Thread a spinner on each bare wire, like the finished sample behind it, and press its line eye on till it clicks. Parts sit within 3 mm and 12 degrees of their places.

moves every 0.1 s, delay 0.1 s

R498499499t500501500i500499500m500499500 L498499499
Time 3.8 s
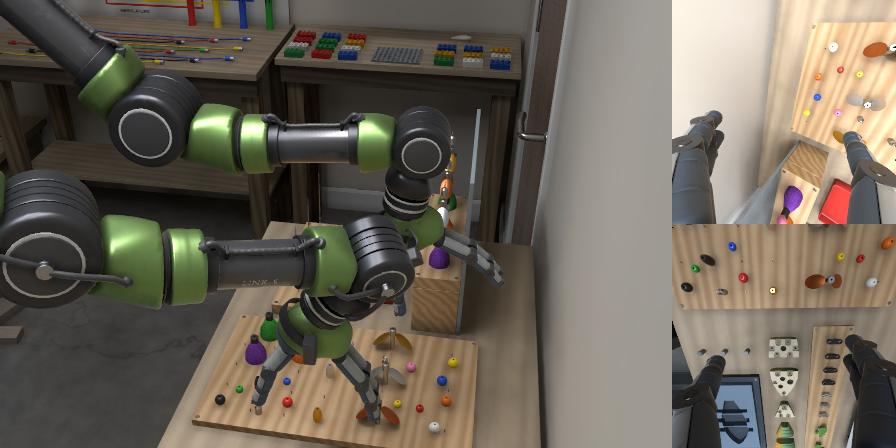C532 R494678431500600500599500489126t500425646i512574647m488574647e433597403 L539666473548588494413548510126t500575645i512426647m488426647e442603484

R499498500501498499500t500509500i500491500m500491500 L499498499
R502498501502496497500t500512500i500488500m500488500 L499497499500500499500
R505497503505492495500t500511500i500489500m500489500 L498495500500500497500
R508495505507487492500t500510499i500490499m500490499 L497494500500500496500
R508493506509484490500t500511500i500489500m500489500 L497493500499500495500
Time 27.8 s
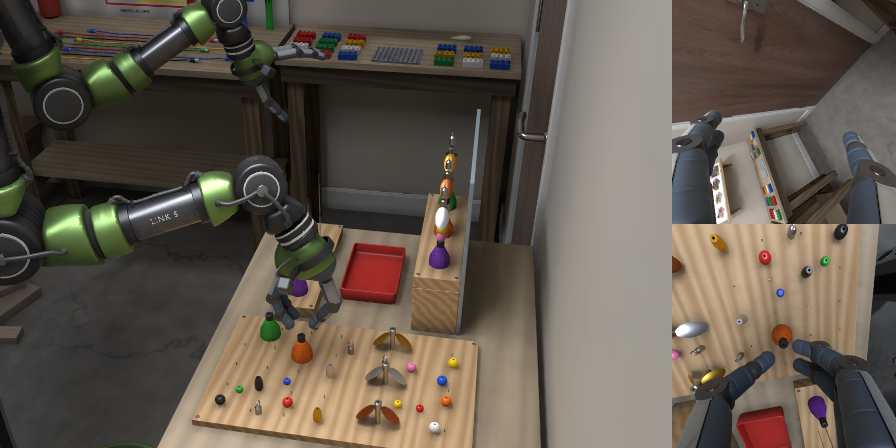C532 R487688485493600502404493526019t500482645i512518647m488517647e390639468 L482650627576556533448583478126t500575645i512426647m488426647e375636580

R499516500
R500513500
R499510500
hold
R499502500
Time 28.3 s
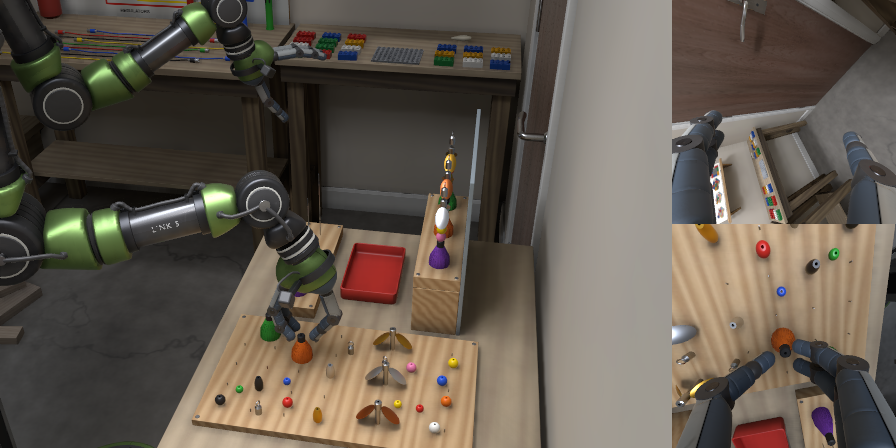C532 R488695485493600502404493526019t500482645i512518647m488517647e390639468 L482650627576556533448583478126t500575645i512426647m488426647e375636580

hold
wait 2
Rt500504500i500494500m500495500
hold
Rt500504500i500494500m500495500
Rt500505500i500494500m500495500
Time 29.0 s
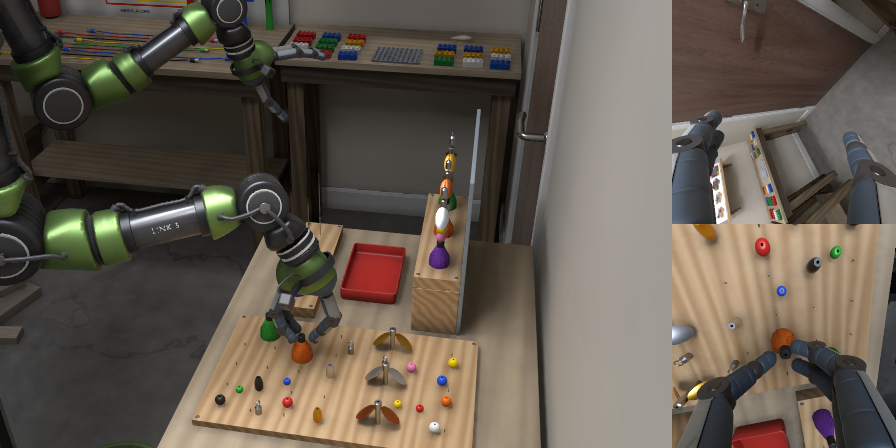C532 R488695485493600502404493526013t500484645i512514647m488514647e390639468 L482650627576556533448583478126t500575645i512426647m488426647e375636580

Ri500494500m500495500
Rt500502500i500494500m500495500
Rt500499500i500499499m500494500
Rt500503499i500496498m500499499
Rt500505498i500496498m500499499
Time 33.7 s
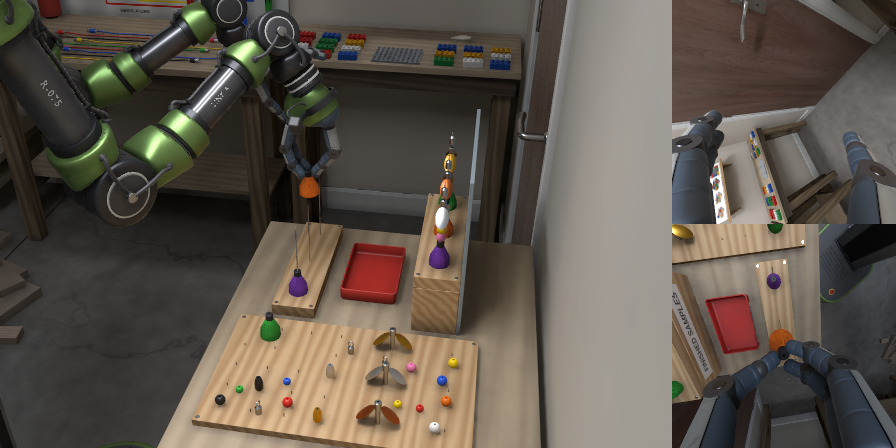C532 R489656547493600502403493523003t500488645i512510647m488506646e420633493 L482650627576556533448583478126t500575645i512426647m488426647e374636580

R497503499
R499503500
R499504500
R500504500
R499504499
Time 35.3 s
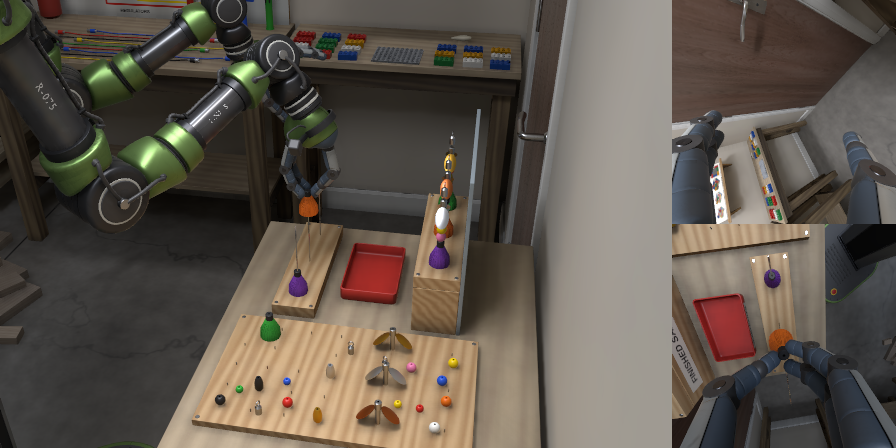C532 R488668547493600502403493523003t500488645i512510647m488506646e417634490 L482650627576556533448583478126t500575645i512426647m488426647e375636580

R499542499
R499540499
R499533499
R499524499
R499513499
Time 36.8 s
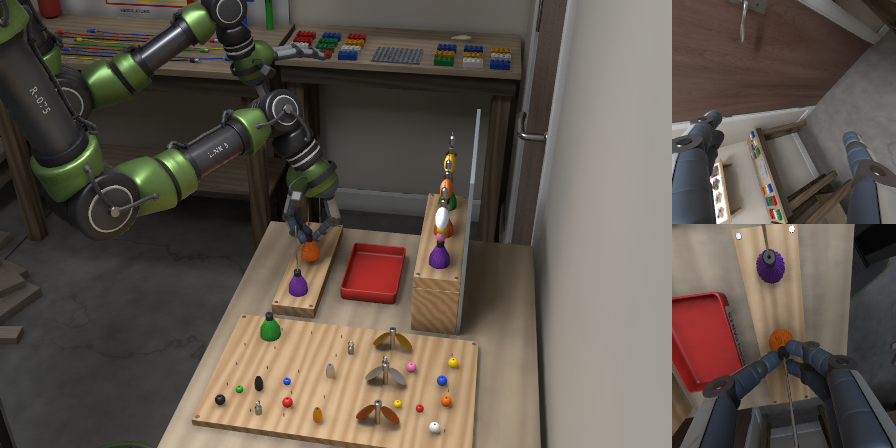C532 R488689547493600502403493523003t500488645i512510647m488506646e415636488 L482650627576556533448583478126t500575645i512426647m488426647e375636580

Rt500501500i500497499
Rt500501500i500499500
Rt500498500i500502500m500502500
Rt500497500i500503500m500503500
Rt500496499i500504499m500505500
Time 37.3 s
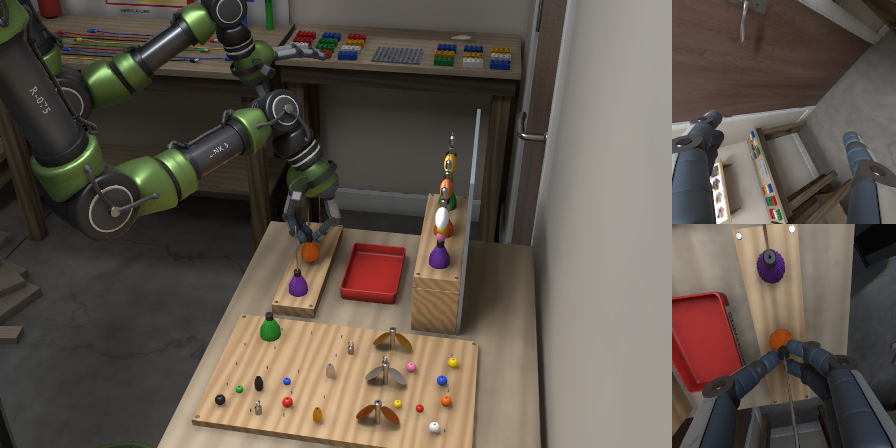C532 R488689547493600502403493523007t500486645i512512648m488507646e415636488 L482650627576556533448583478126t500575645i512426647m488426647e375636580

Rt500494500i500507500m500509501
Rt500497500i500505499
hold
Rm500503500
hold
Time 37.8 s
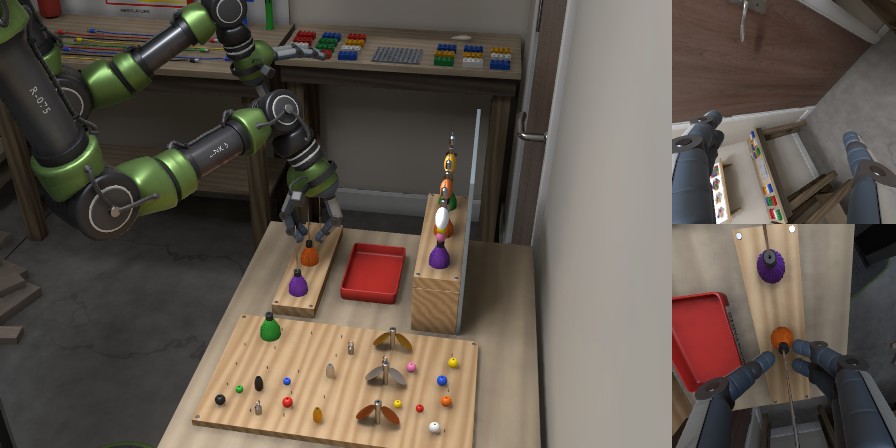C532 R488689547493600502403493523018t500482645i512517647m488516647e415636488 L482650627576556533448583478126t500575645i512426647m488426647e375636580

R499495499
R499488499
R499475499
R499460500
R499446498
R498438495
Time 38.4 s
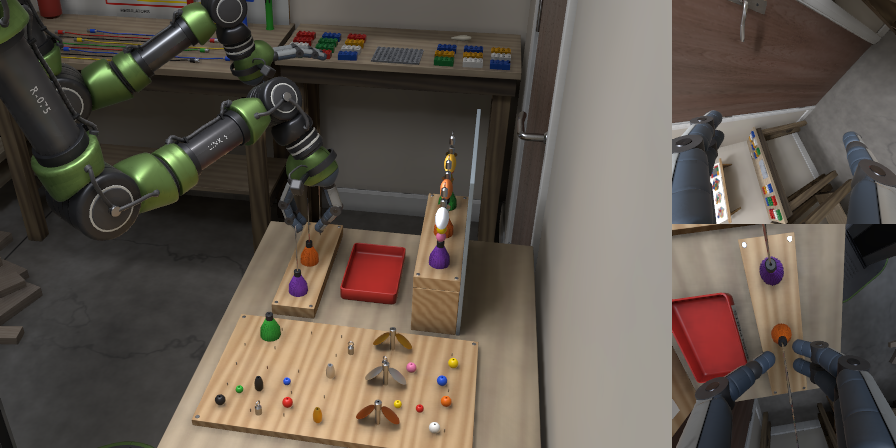C532 R488682547493600502403493523019t500482645i512518646m488517647e415635488 L482650627576556533448583478126t500575645i512426647m488426647e375636580

R495440485
R491447471
R486463456499499500500
R482482445
R480501440499498500500
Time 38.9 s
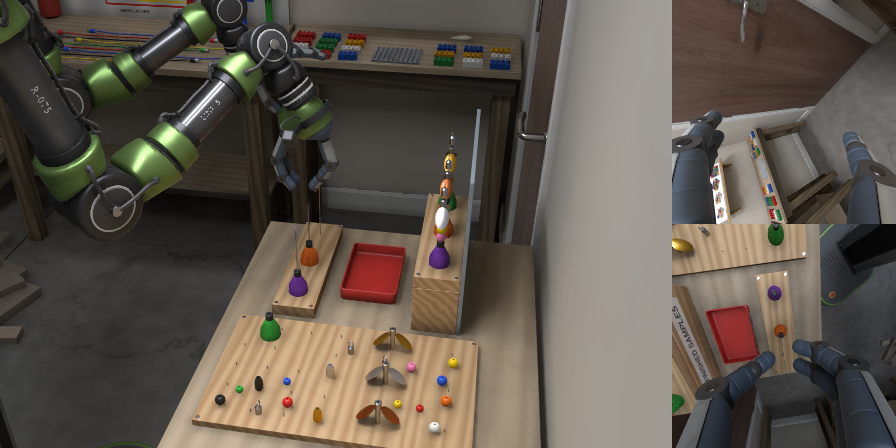C532 R486657538494600502403493523019t500482645i512518646m488517647e415636486 L482651627576556533448583478126t500575645i512426647m488426647e374636580

R480515439500498501500
R482527442500498501500
R483535446
R485543453499499500500
R486548459
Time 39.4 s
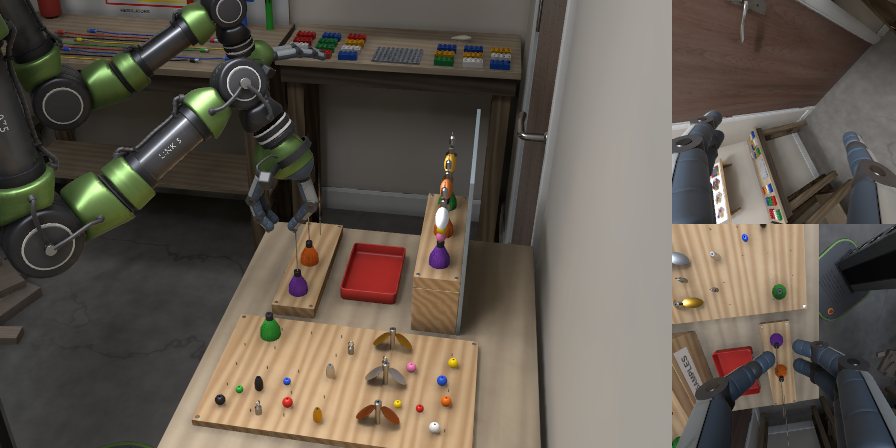C532 R478664512493600502402492520019t500482645i512518646m488517647e398639470 L482650627576556533448583478126t500575645i512426647m488426647e375636580

R489549468
R492544478500499499500
R495534488
R497522495
R499513498
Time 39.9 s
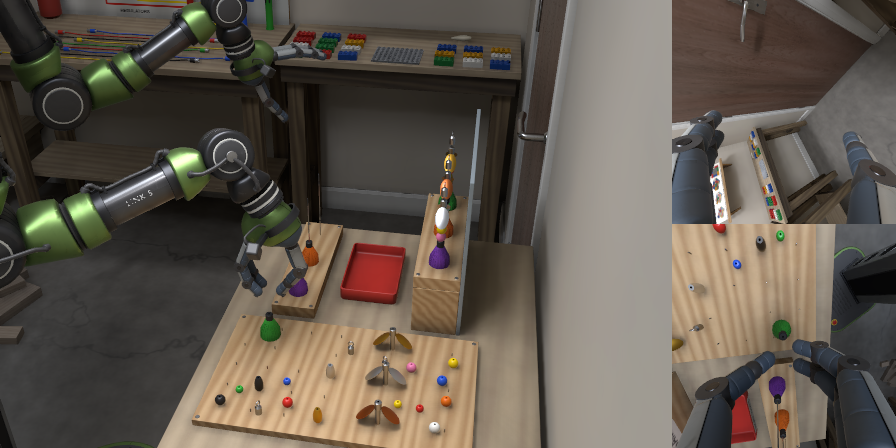C532 R474684499493600501402493519019t500482645i512518646m488517647e384638463 L482650627576556533448583478126t500575645i512426647m488426647e375636580

R500506500
R499503500
R499501500
hold
hold
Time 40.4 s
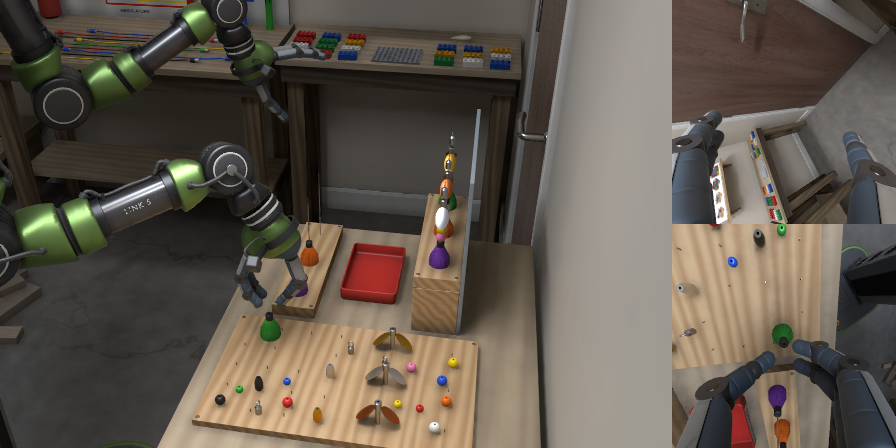C532 R474688498493600501402493519019t500482645i512518646m488517647e383638463 L482650627576556533448583478126t500575645i512426647m488426647e375636580

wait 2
R499504500
R499509500
R499514499
R499515499
R499513499
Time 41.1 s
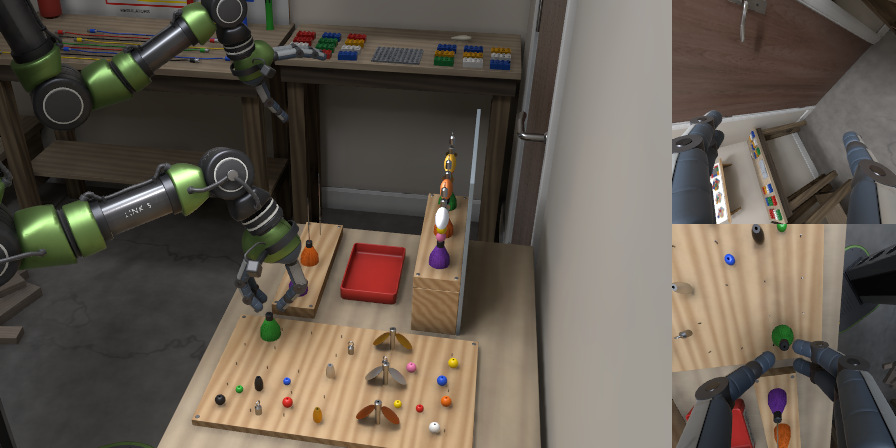C532 R474691498493600501402493519019t500482645i512518646m488517647e383638462 L482650627576556533448583478126t500575645i512426647m488426647e375636580

R499509500
R499505500
hold
hold
hold
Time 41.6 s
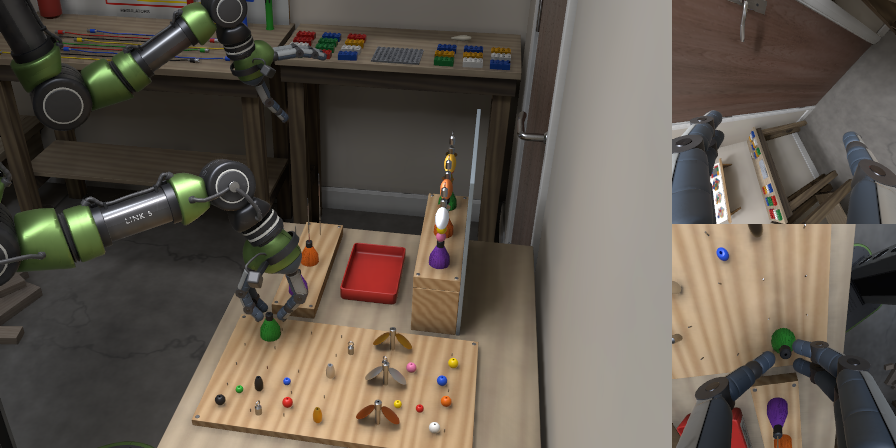C532 R474695498493600501402493519019t500482645i512518646m488517647e383638462 L482650627576556533448583478126t500575645i512426647m488426647e375636580

Rt500504500i500495500m500495500
hold
Rt500505500m500495500
Rt500505500i500495500m500495500
Rt500505500i500495500m500495500
Rt500505500i500495500m500495500
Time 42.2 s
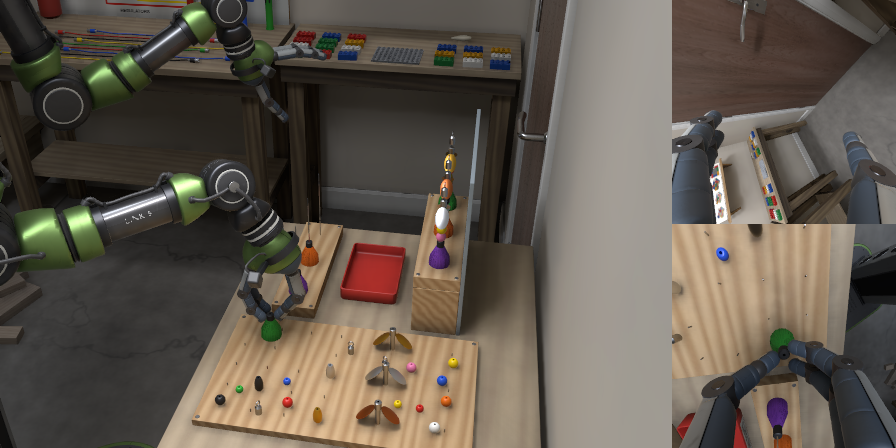C532 R474695498493600501402493519006t500488645i512512647m488510647e383638462 L482650627576556533448583478126t500575645i512426647m488426647e375636580

Rt500499500i500500499m500495500
Rt500502499i500498499m500499499
Rt500503498i500496498m500499499
Ri500496499
hold
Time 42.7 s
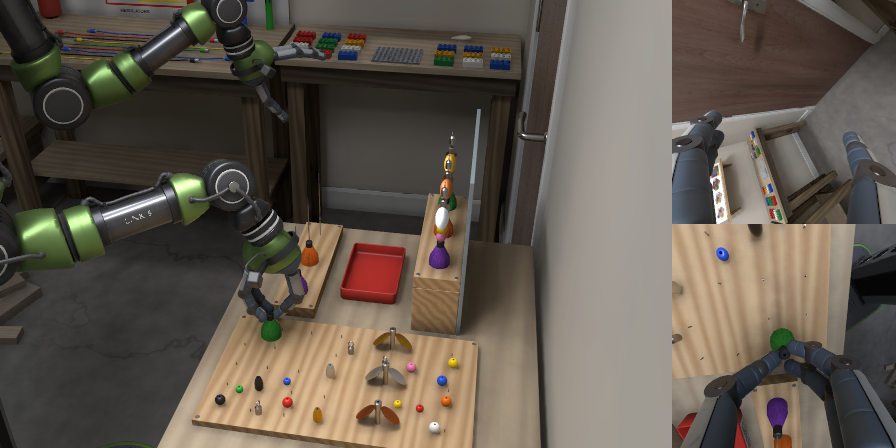C532 R474695498493600501402493519003t500489645i512512647m488507646e383638462 L482650627576556533448583478126t500575645i512426647m488426647e375636580

Ri500496499
hold
R499497500
R499493500
R499488500
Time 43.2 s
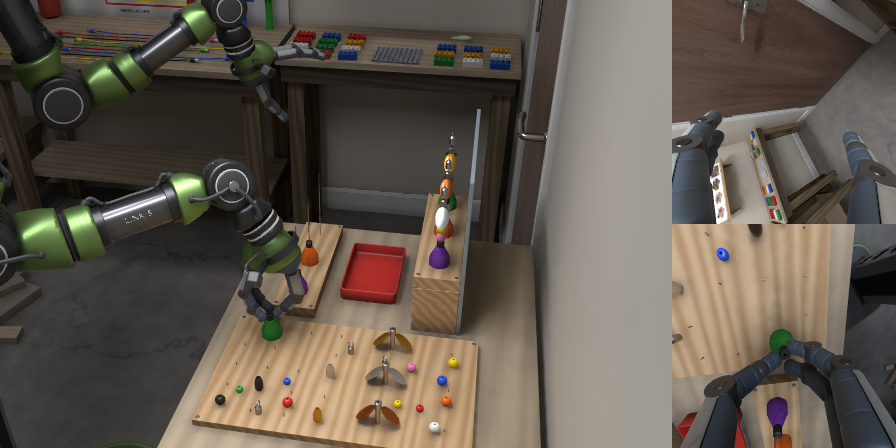C532 R474695498493600501402493519003t500489645i512512647m488507646e383638462 L482650627576556533448583478126t500575645i512426647m488426647e375636580

R500478500
R500463502
R502449507
R503441512
R505440520
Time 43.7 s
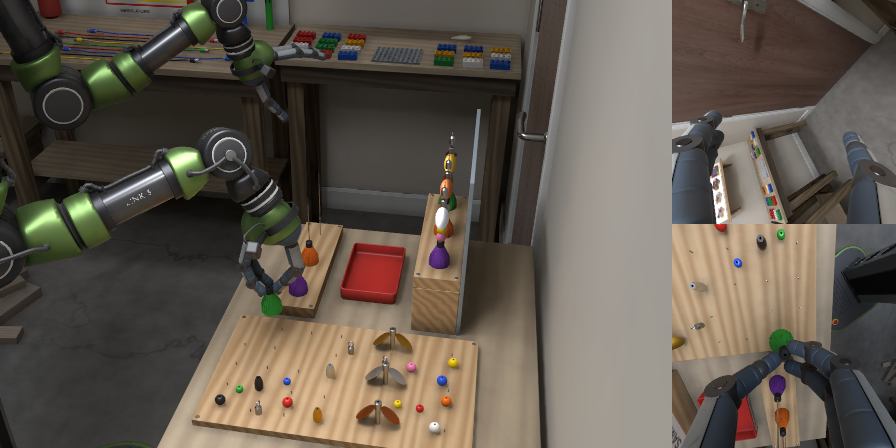C532 R475680500494600501402494519003t500489645i512512647m488506646e384638463 L482650627576556533448583478126t500575645i512426647m488426647e375636580

R507441527
R509446536
R511453543
R513461550
R514469555
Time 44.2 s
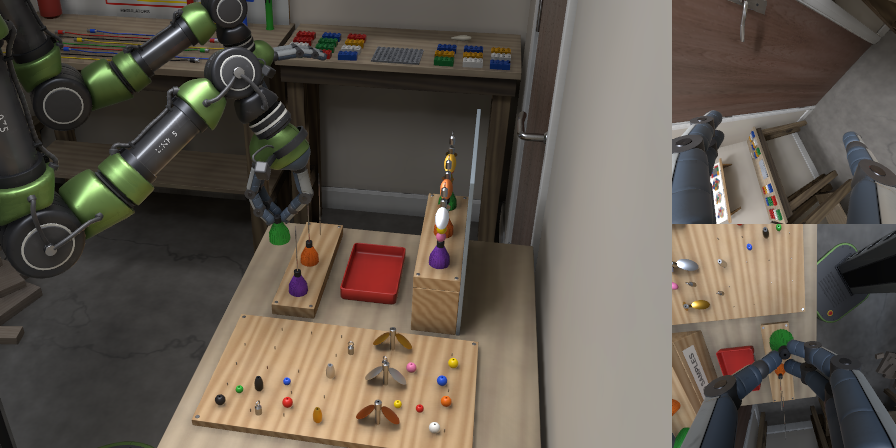C532 R479656515494600501402494519003t500489645i512512647m488506646e400639471 L482650627576556533448583478126t500575645i512426647m488426647e375636580

R515477559
R516484561
R517491562
R517497562
R517503561
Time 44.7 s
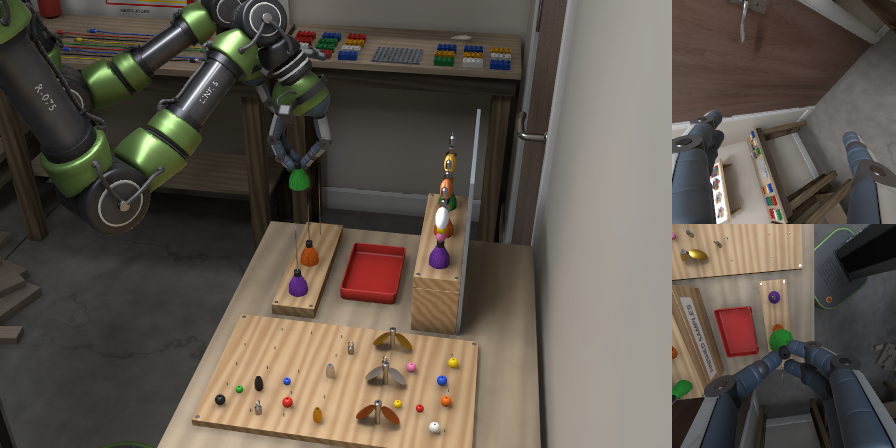C532 R486648542493600501402493519003t500489645i512512647m488506646e418634490 L482650627576556533448583478126t500575645i512426647m488426647e375636580

R516508560
R514512554
R511514543
R508514529
R504512516
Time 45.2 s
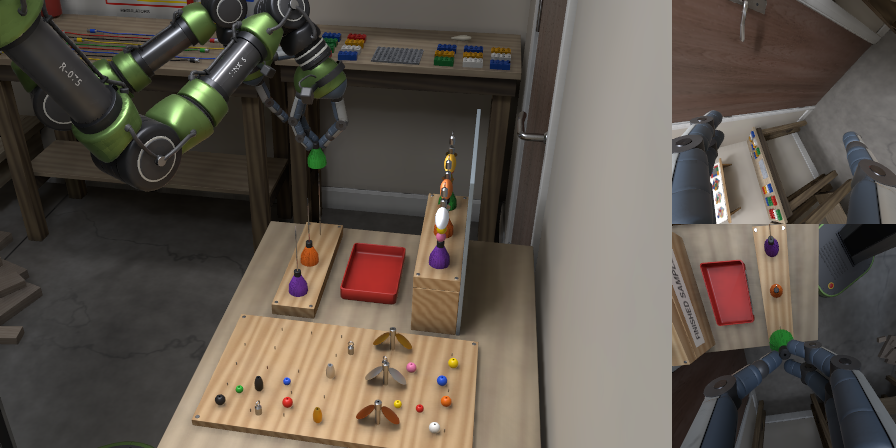C532 R492652566493600500402493519003t500489645i512512647m488506646e427626506 L482651627576556533448583478126t500575645i512426647m488426647e374636580

R502509506t500502500i500495498
R501505501
R500502499
hold
hold
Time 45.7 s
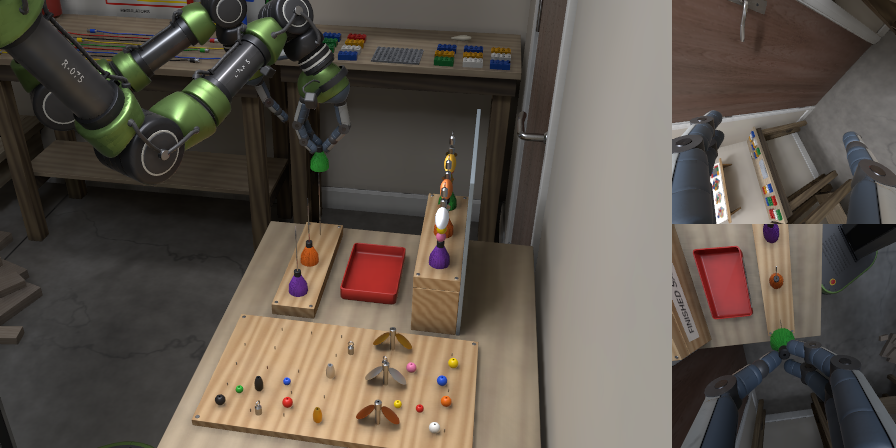C532 R493656570493600501402493519003t500489646i512511647m488506646e428625508 L482650627576556533448583478126t500575645i512426647m488426647e374636580

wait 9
R498502499
R498505499
R498506499
R498505499
R499504499
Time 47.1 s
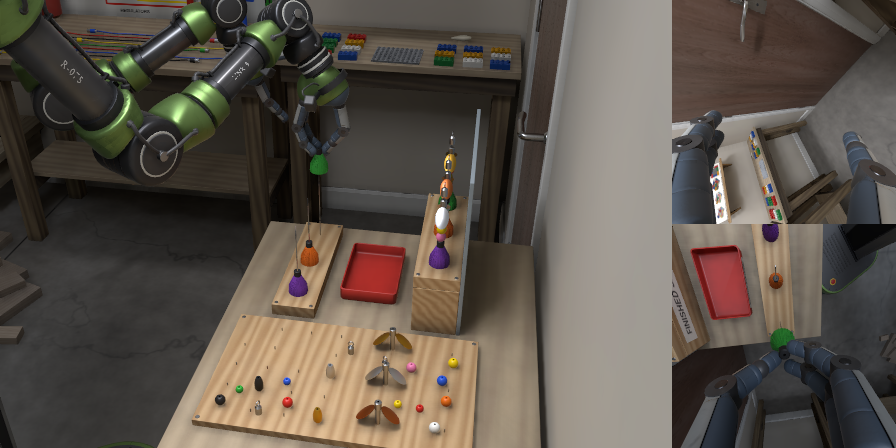C532 R493657570493600501402493519003t500489646i512511647m488506646e427625508 L482650627576556533448583478126t500575645i512426647m488426647e374636580

R499504499
R499504499
R499504499
hold
hold
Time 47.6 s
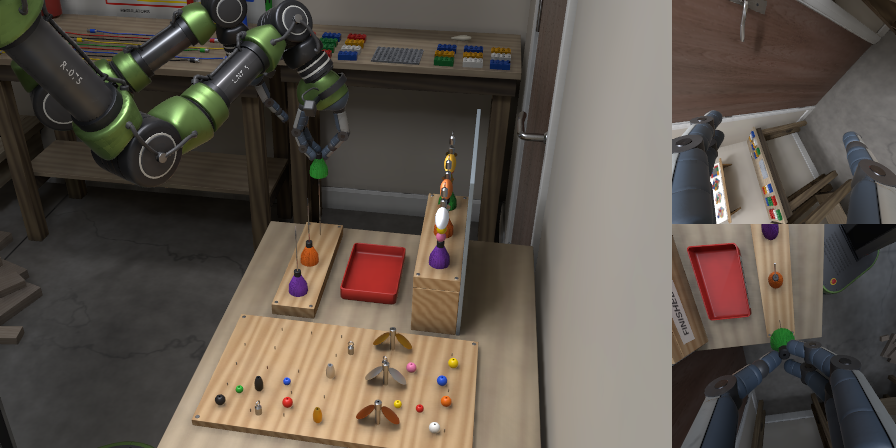C532 R493659570493600501402493519003t500489646i512511647m488506646e427626507 L482651627576556533448583478126t500575645i512426647m488426647e374636580

hold
R499506499
R499514498
R499525498
R500533499
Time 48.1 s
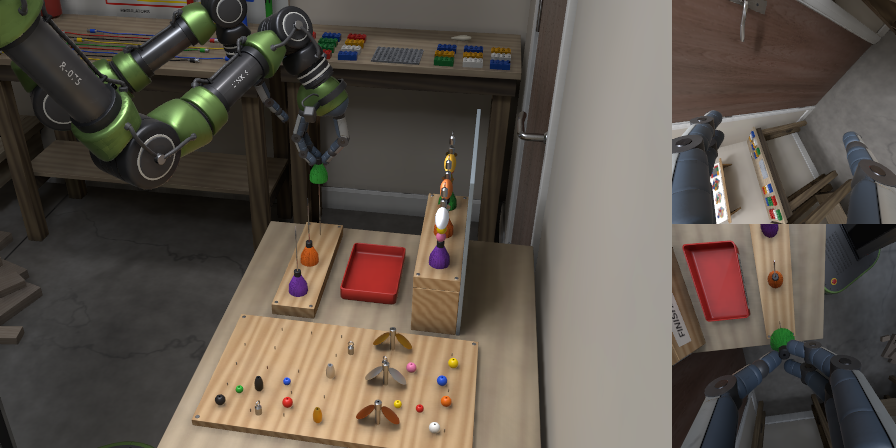C532 R493663570493600501402493519003t500489646i512511647m488506646e427626507 L482650627576556533448583478126t500575645i512426647m488426647e374636580

R499539499
R499542499
R499542499
R499540499
R499533499
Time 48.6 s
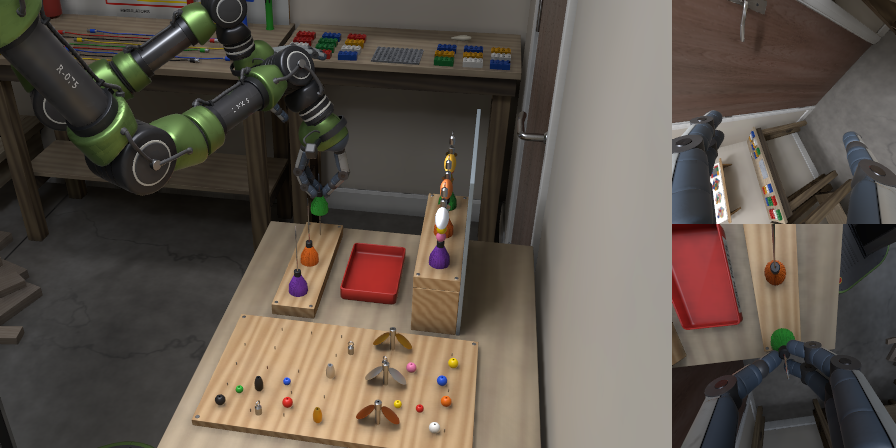C532 R493681570493600501402493519003t500489646i512511647m488506646e425627505 L482650627576556533448583478126t500575645i512426647m488426647e374636580

R499524499
R499513499
hold
hold
hold
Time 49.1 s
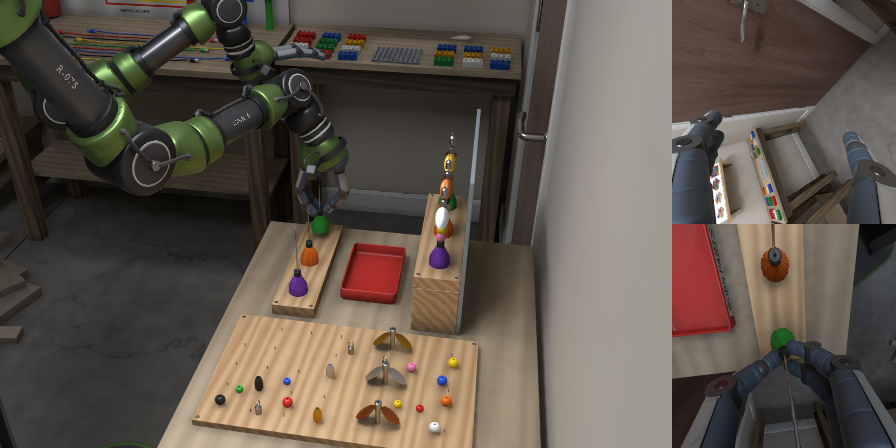C532 R493689570493600501402493519003t500489646i512511647m488506646e425628505 L482650627576556533448583478126t500575645i512426647m488426647e374636580

Ri500497499
Rt500501500i500499500
Rt500499500i500501500m500501500
Rt500498500i500502500m500503500
Rt500496500i500503500m500504500
Rt500495500i500504500m500505500
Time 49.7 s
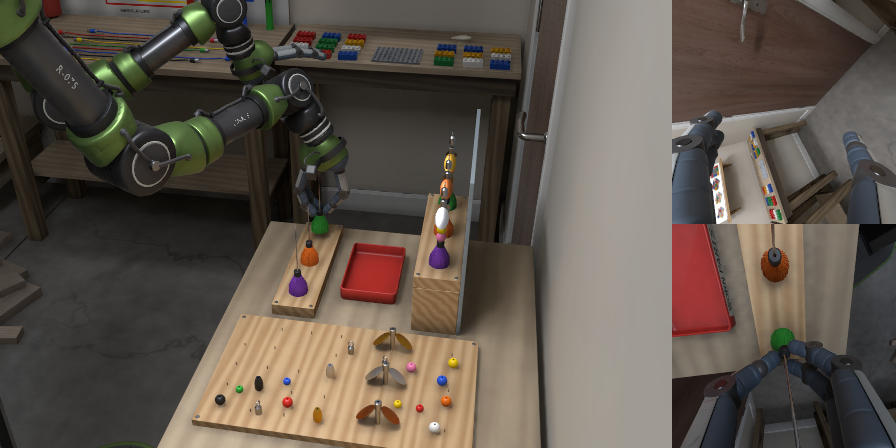C532 R493689570493600501402493519007t500487646i512513647m488508646e425628505 L482651627576556533448583478126t500575645i512426647m488426647e374636580

Rt500493500i500506500m500510501
hold
hold
hold
hold
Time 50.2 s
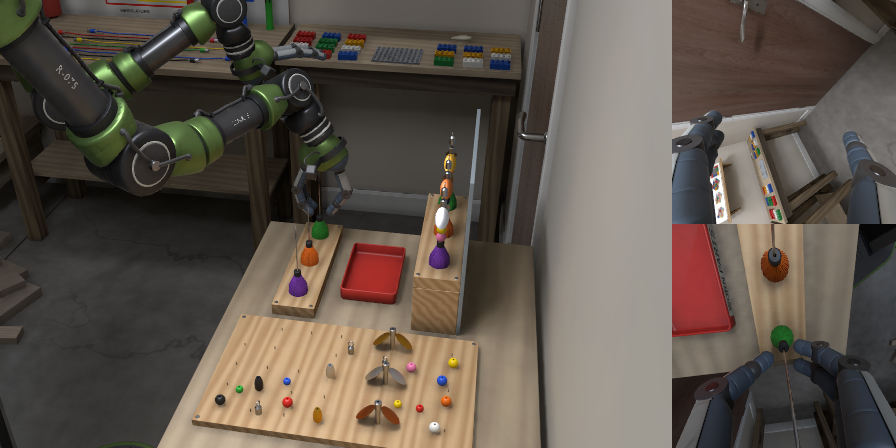C532 R493689570493600501402493519021t500480646i512519647m488518647e425628505 L482650627576556533448583478126t500575645i512426647m488426647e374636580

R500492499
R500483499
R500466499
R499453498
R500442496
R502439490
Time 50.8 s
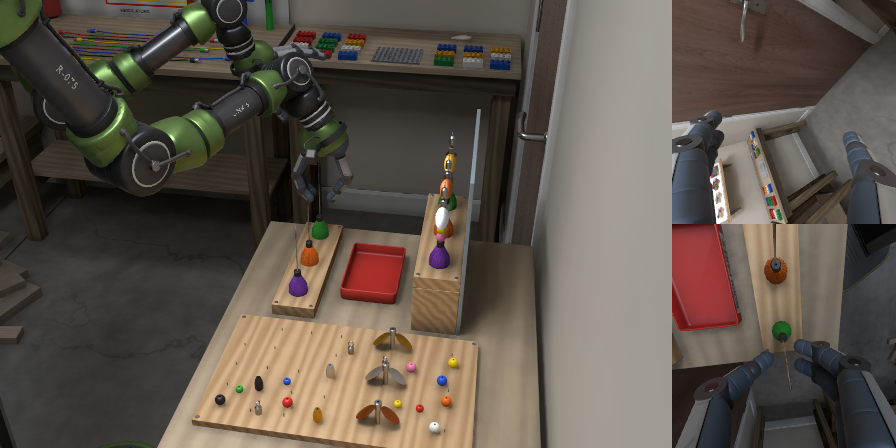C532 R493679570494600501402493519022t500480646i512519647m488518647e425628505 L482651627576556533448583478126t500575645i512426647m488426647e374636580

R508445476500503500500
R514456461499506500500
R519471448499511500500
R522483440499516500500
R523494437499519499500
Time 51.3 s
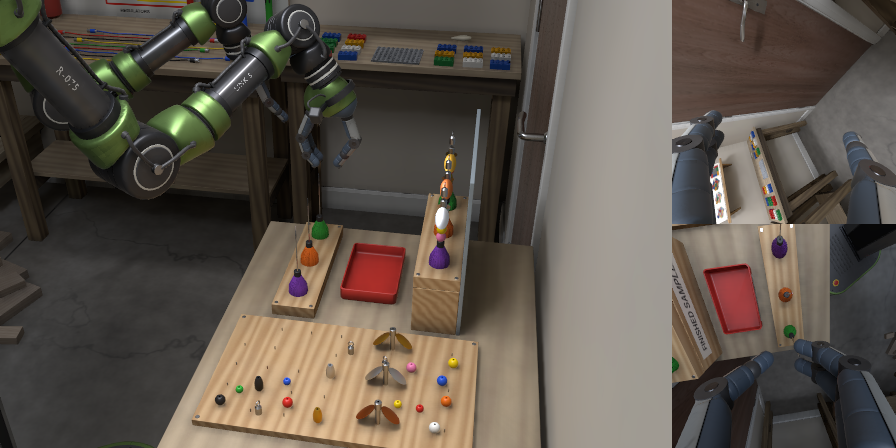C532 R498657558494600502403494525022t500480646i512519647m488518647e427628502 L482651627576556533448583478126t500575645i512426647m488426647e374636580

R523501437499520499500
R523507438499520498500
R523510438499520498500
R522515438499520499500
R522517439499520499500
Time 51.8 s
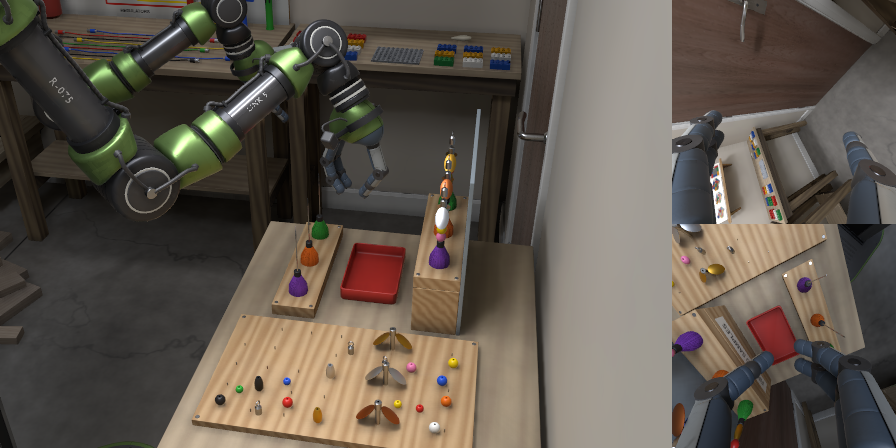C532 R509658530496600503416495553022t500480646i512519647m488518647e429631492 L482650627576556533448583478126t500575645i512426647m488426647e374636580

R521520440498520499500
R521522441498520498500
R521525443498520499500
R521528444498520499500
R520530445498520499500
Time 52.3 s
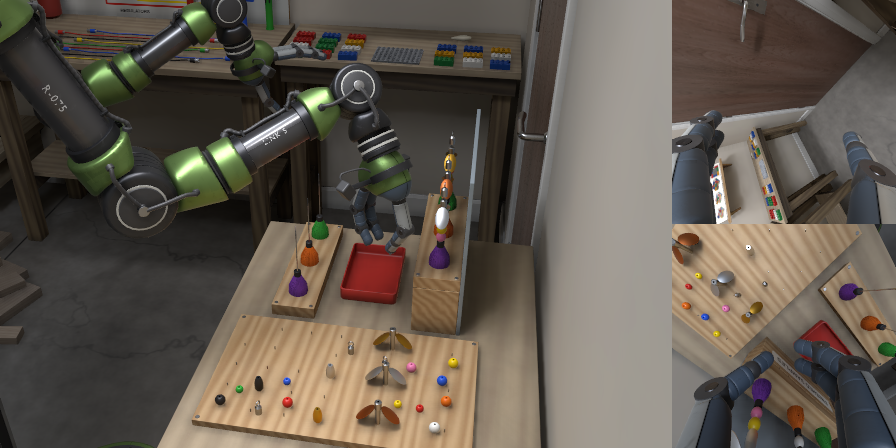C532 R519667503498600502436497577022t500480646i512519647m488518647e431631484 L482650627576556533448583478126t500575645i512426647m488426647e374636580

R519534447498519499500
R518539451499516499500
R516542457499511499500
R511540468499506499500
R506535480
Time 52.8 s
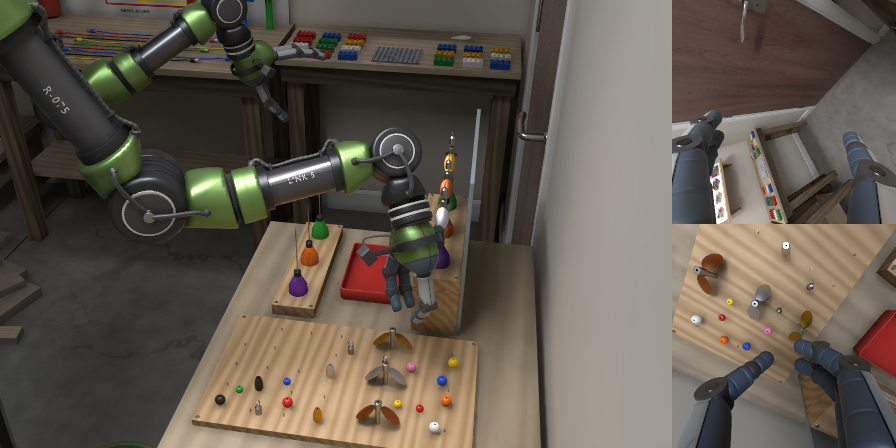C532 R529686479499600500460499592022t500480646i512519647m488518647e438629477 L482650627576556533448583478126t500575645i512426647m488426647e374636580

R502525491
R500516497500500499500
R499509500
hold
R499501500
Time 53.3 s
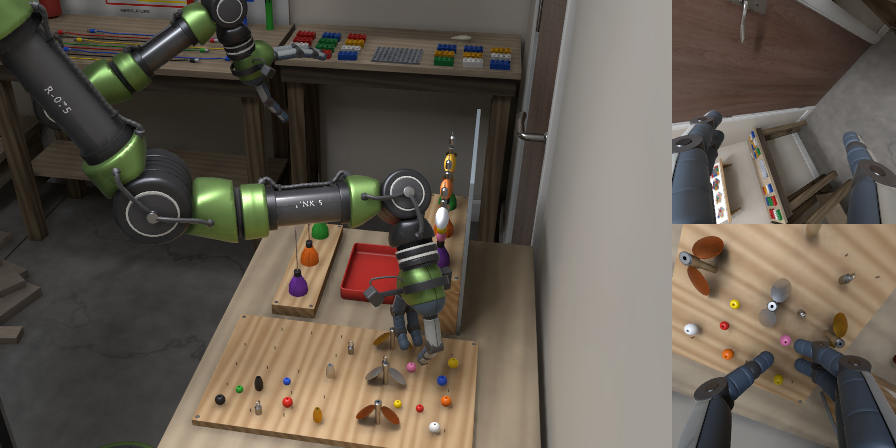C532 R531695475500600500461500592022t500480646i512519647m488518647e439629477 L482650627576556533448583478126t500575645i512426647m488426647e374636580

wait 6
R498500500
hold
hold
hold
R499503500
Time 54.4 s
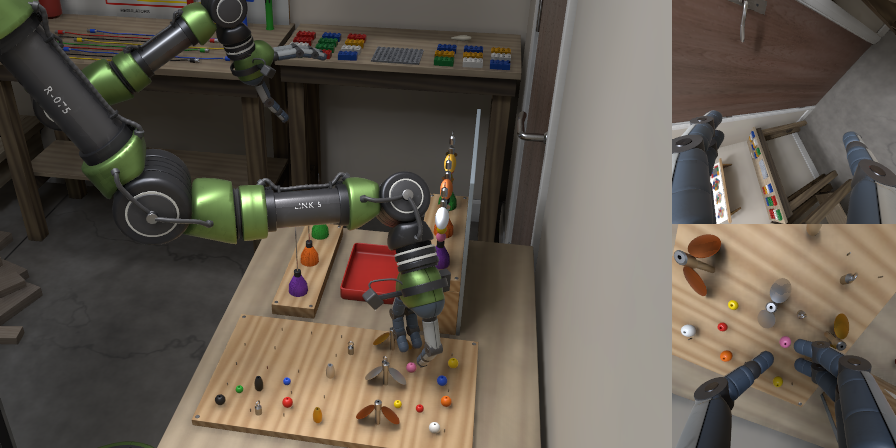C532 R531696475500600500461500592022t500480646i512519647m488518647e439629477 L482650627576556533448583478126t500575645i512426647m488426647e374636580

R498508500
R498513500
R498515500
R499513500
R499510500
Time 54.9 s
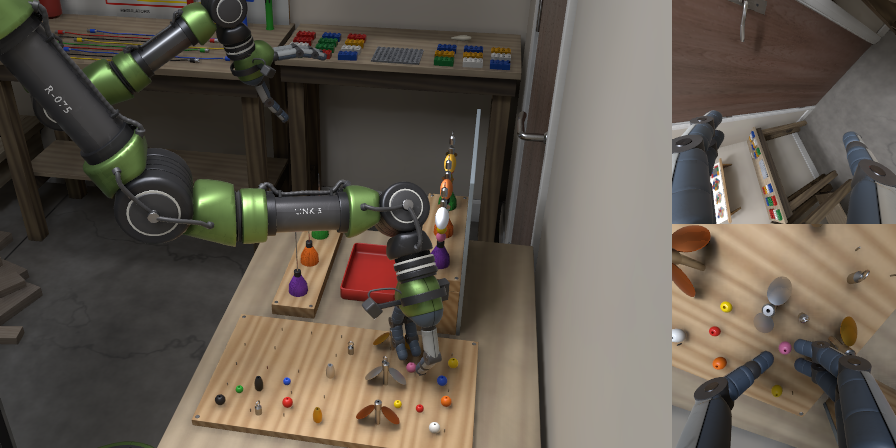C532 R530701475500600500461500592022t500480646i512519647m488518647e439629477 L482650627576556533448583478126t500575645i512426647m488426647e374636580

hold
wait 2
Rt500505500i500495500m500495500
Rt500506500i500494500m500494500
Ri500494500
Rt500506500i500494500m500494500
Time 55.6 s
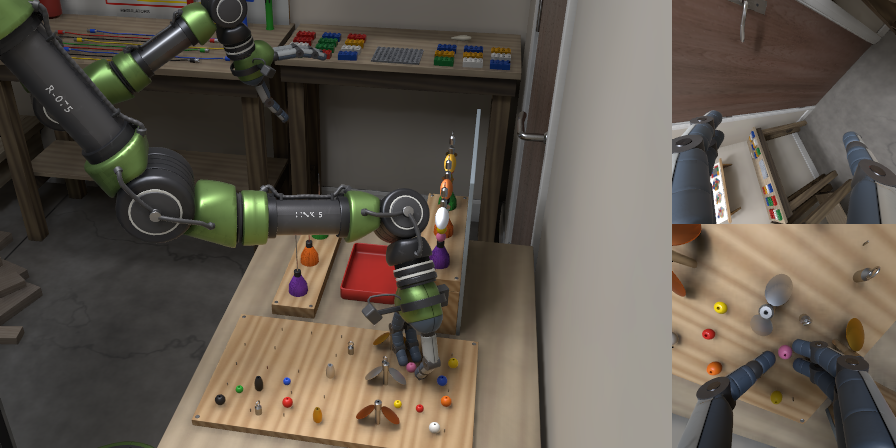C532 R530703475500600500461500592016t500483646i512516647m488515647e440628477 L482650627576556533448583478126t500575645i512426647m488426647e374636580

Rt500506500i500494500m500494500
Rt500501500i500499500m500494500
Ri500499499m500494500
R499500500t500505498i500495498m500498499
hold
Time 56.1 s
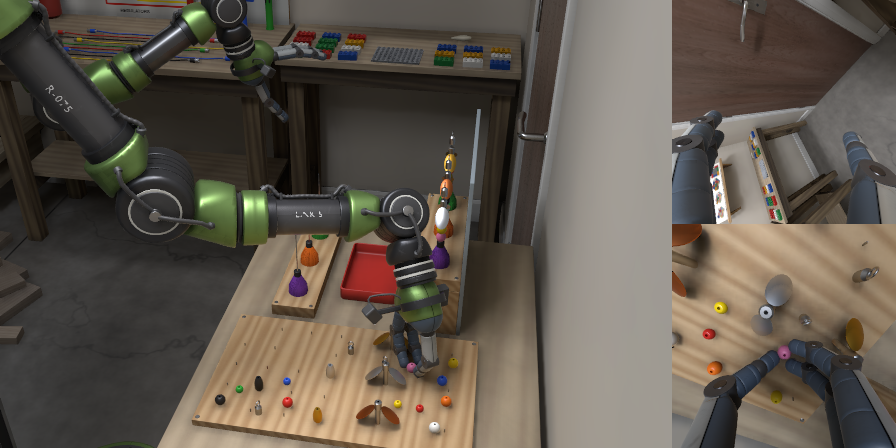C532 R530703475500600500461500592007t500486646i512514648m488507647e440628477 L482650627576556533448583478126t500575645i512426647m488426647e374636580

hold
Rt500504499
R499498500t500503499
R499495500
R499492500
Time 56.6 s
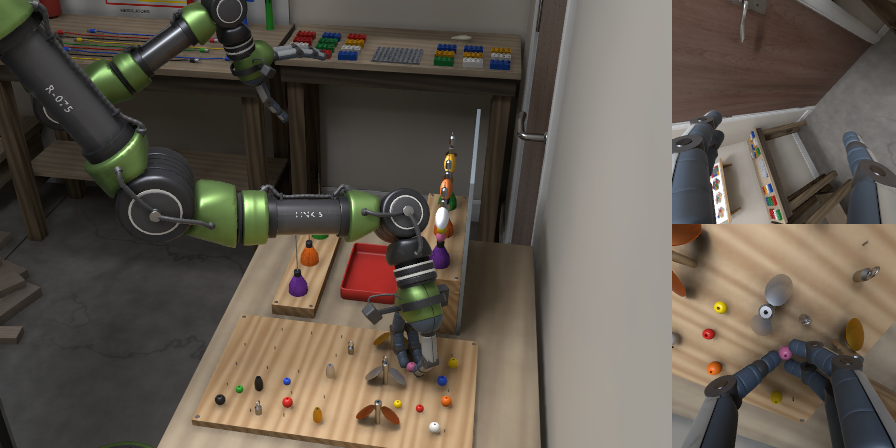C532 R530703475500600500461500592005t500488646i512514648m488507646e440628477 L482650627576556533448583478126t500575645i512426647m488426647e374636580

R498488501
R496478503
R492468508
R486459515500497500500
R479457522500494500500
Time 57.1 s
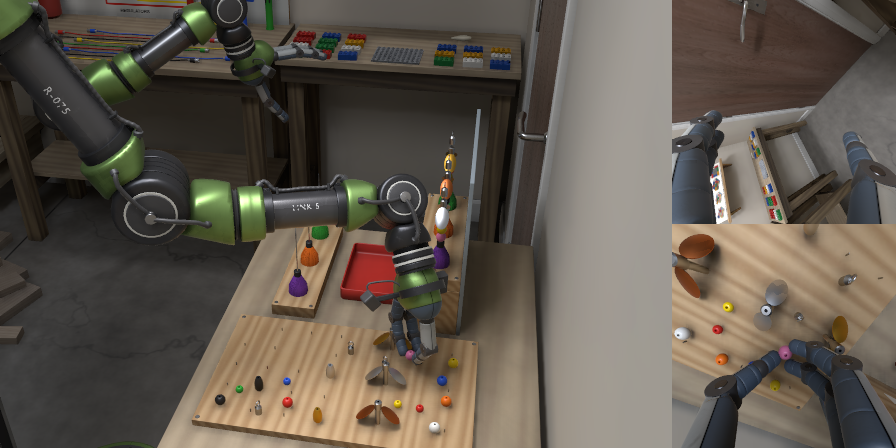C532 R529695476500600500461500592005t500488646i512514648m488507646e438629477 L482650627576556533448583478126t500575645i512426647m488426647e374636580

R473459527501489501500
R470462530501485501500
R469465533501482501500
R467468535501481501500
R466471536502480501500
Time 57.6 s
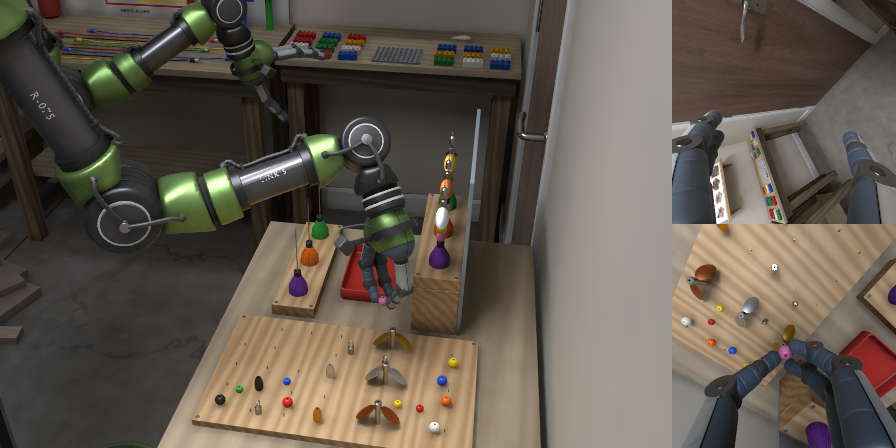C532 R518678488500600501445499584005t500488646i512514648m488507646e427634478 L482650627576556533448583478126t500575645i512426647m488426647e374636580

R465474537502481501500
R464476537501481502500
R464478538501481502500
R463480539501480502500
R464482539501481501500
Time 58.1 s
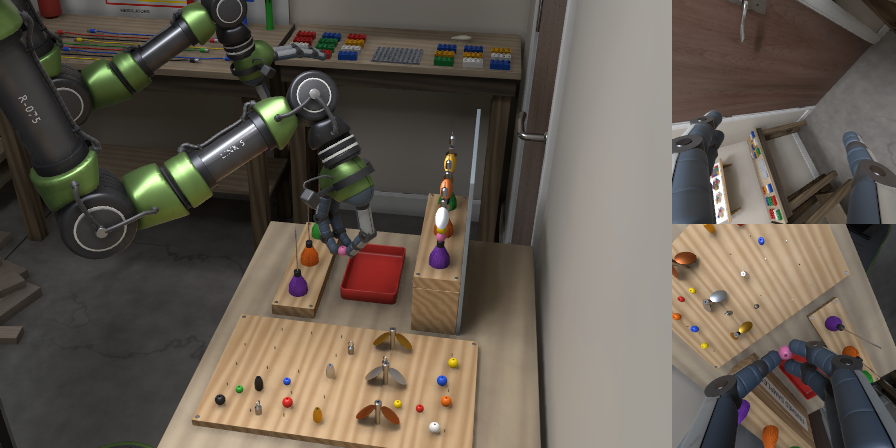C532 R502666505497600502423497564005t500488646i512514648m488507646e416637479 L482650627576556533448583478126t500575645i512426647m488426647e375636580

R465486537501485501500
R468490534501490501500
R474495527501494501500
R481499519
R488503511
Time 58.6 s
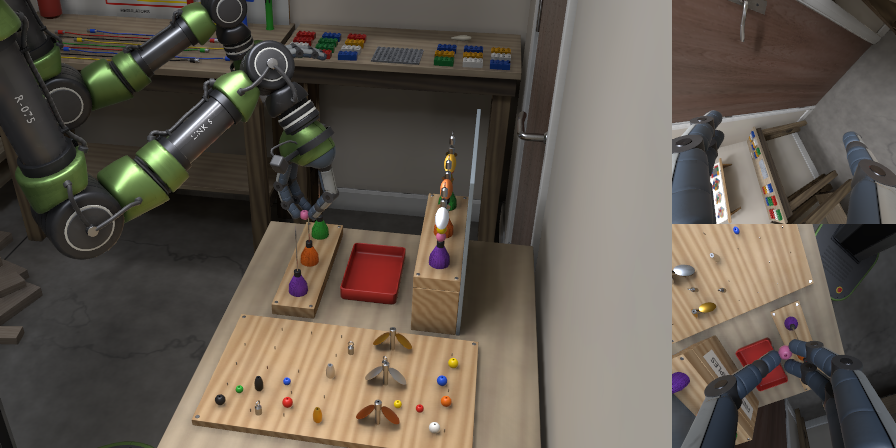C532 R488660521496600502411496546005t500488646i512514648m488507646e411637480 L482650627576556533448583478126t500575645i512426647m488426647e375636580

R494504505
R497504501
R499503500
hold
hold
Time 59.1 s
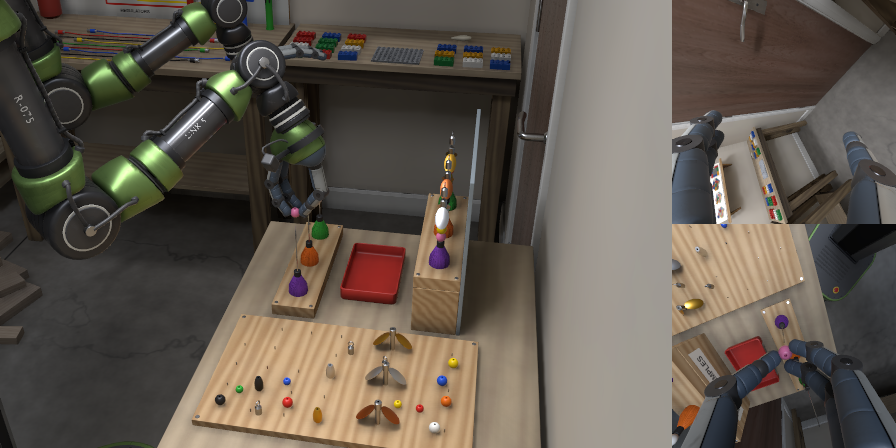C532 R485662524496600502411495545005t500488646i512514648m488507646e409638480 L482650627576556533448583478126t500575645i512426647m488426647e375636580

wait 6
R499500499
hold
hold
R499505498
R498510498
R498511498
R498507499
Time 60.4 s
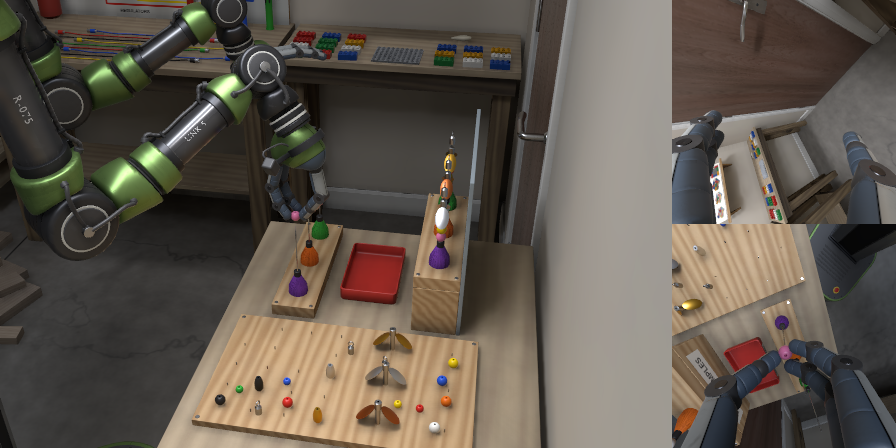C532 R485664524495600502411495545005t500488646i512514648m488507646e409638479 L482650627576556533448583478126t500575645i512426647m488426647e375636580

R499505499
R499504500
R499504500
R499503500
hold
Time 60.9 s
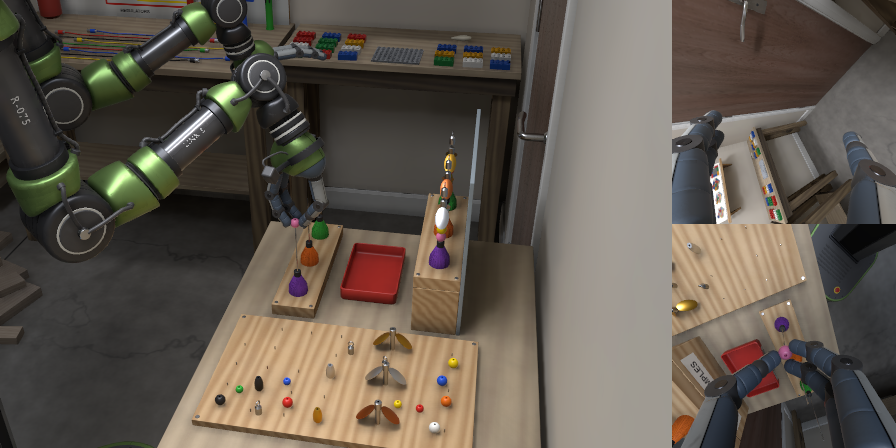C532 R484667524495600502411495545005t500488646i512514648m488507646e408638478 L482650627576556533448583478126t500575645i512426647m488426647e375636580

hold
hold
R499507499
R499515499
R499526499
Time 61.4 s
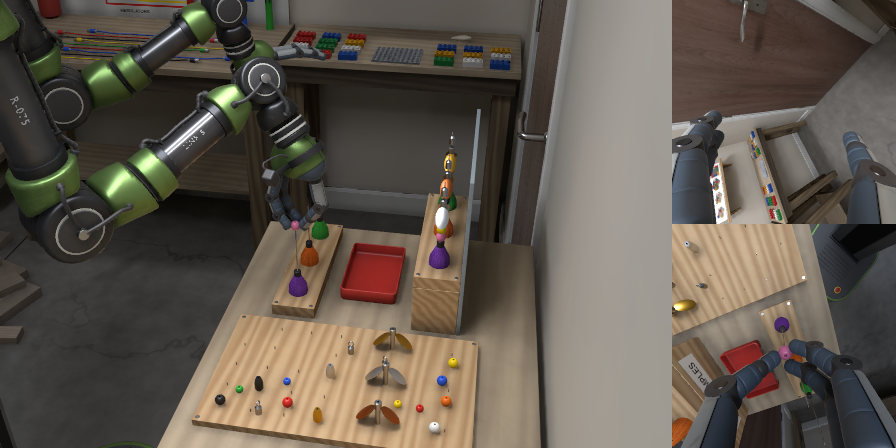C532 R484669524495600502411495545005t500488646i512514648m488507646e408638478 L482650627576556533448583478126t500575645i512426647m488426647e375636580

R500533499
R499538499
R499537499
R499532499
R499524500
